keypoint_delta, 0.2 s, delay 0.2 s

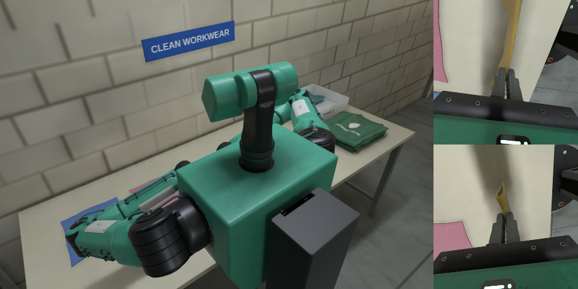R 7 865 857, -1 100 -3, 55 -2 -84, 5. L -140 867 754, 1 100 -3, 55 -3 -83, 5. Base. Camera 1025, -3 58 81, 100 5 0

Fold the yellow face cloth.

R546499524508501492503500500 L545500523507498491503500498 B500500500
